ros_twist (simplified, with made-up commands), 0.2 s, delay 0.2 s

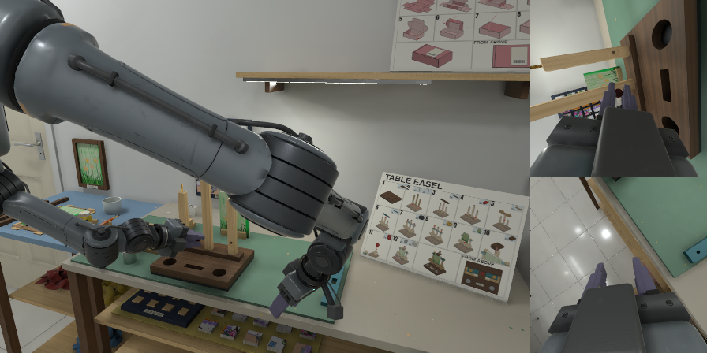R 512 -233 101, 0 53 -85, 100 0 0, 49. L 528 131 125, 91 9 -40, -40 23 -88, 15. Base. Camera 3 -685 605, 67 68 -29, 71 -70 0

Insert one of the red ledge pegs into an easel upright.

right_twist: {linear: {x: 0.000, y: 0.000, z: 0.000}, angular: {x: 0.00, y: 0.00, z: 0.00}}
right_gripper: {position: 0.049}
left_twist: {linear: {x: 0.060, y: -0.087, z: -0.046}, angular: {x: 0.53, y: 0.11, z: -0.50}}
left_gripper: {position: 0.000}
cmd_vel: {linear: {x: 0.000, y: 0.000}, angular: {z: 0.00}}
